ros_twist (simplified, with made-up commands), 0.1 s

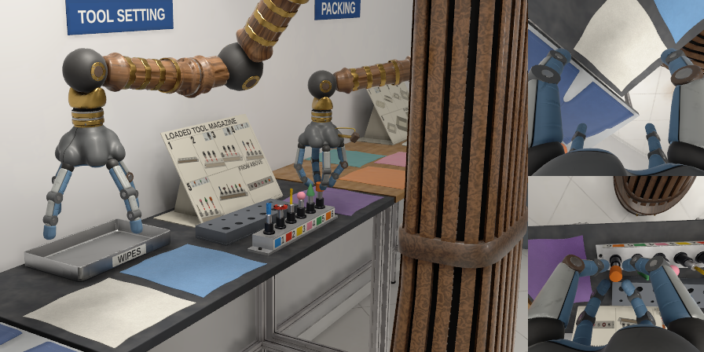R 407 -287 120, 0 0 -100, 73 69 0, 40, tips 0 -30 179, 29 0 179, 0 29 178, -29 0 179. L 438 568 231, 0 0 -100, 0 -100 0, 195, tips 0 110 179, 110 0 179, 0 -110 179, -110 0 179. Base. Camera -584 1523 648, 53 -81 -24, -84 -55 0

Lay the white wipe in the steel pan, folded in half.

right_twist: {linear: {x: -0.003, y: 0.000, z: 0.108}, angular: {x: 0.00, y: 0.00, z: 0.00}}
right_gripper: {position: 0.040}
right_thumb: {thumb_x: 0.000, thumb_y: 0.000, thumb_z: 0.000}
right_index: {index_x: 0.000, index_y: 0.000, index_z: 0.000}
right_middle: {middle_x: 0.000, middle_y: 0.000, middle_z: 0.000}
right_ring: {ring_x: 0.000, ring_y: 0.000, ring_z: 0.000}
left_twist: {linear: {x: 0.000, y: 0.000, z: 0.000}, angular: {x: 0.00, y: 0.00, z: 0.00}}
left_gripper: {position: 0.195}
left_thumb: {thumb_x: 0.000, thumb_y: 0.000, thumb_z: 0.000}
left_index: {index_x: 0.000, index_y: 0.000, index_z: 0.000}
left_middle: {middle_x: 0.000, middle_y: 0.000, middle_z: 0.000}
left_ring: {ring_x: 0.000, ring_y: 0.000, ring_z: 0.000}
cmd_vel: {linear: {x: 0.000, y: 0.000}, angular: {z: 0.00}}
